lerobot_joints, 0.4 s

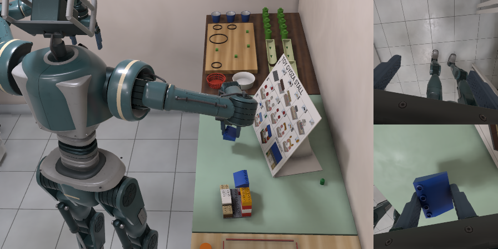R joints 51 73 -79 99 -107 66 24, 388 -407 79, 0 -1 -100, 7 -100 1, 47. L joints 101 51 -89 109 100 -97 59, 428 213 353, 0 0 -100, 0 -100 0, 110. Torso joints 507. Base. Camera -856 -801 1257, 69 32 -65, 37 -93 -6
{"right_j1.pos": 50.8, "right_j2.pos": 72.5, "right_j3.pos": -78.8, "right_j4.pos": 98.7, "right_j5.pos": -106.6, "right_j6.pos": 66.0, "right_j7.pos": 24.5, "right_grip.pos": 42, "left_j1.pos": 100.9, "left_j2.pos": 50.9, "left_j3.pos": -88.7, "left_j4.pos": 108.9, "left_j5.pos": 99.8, "left_j6.pos": -96.9, "left_j7.pos": 58.6, "left_grip.pos": 100, "t1.pos": 506.5, "forward.pos": 0.0, "left.pos": 0.0, "turn_left.pos": 0.0}

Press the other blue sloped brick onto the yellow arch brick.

{"right_j1.pos": 48.8, "right_j2.pos": 84.3, "right_j3.pos": -76.4, "right_j4.pos": 109.2, "right_j5.pos": -104.1, "right_j6.pos": 65.7, "right_j7.pos": 53.5, "right_grip.pos": 34, "left_j1.pos": 100.9, "left_j2.pos": 50.9, "left_j3.pos": -88.7, "left_j4.pos": 108.9, "left_j5.pos": 99.8, "left_j6.pos": -96.9, "left_j7.pos": 58.6, "left_grip.pos": 100, "t1.pos": 506.5, "forward.pos": -0.1, "left.pos": -0.2, "turn_left.pos": 0.0}
